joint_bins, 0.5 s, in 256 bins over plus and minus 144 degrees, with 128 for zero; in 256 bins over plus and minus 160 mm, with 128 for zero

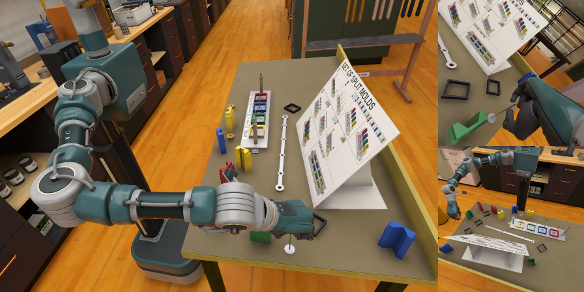R joints 77 62 -82 72 106 -44 -30, 657 -348 937, 11 7 -99, 86 50 13, 6, tips 17 32 106, 18 63 108, 6 43 74, -10 40 66, -22 39 60. Torso joints 686. Base. Camera 640 -692 1481, -27 73 -62, 96 23 -14

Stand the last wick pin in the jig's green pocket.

128 128 128 128 128 128 128 0 128 132 128 128 120 128 128 128 128 128 128 128 128 128 128 128 128 128 128
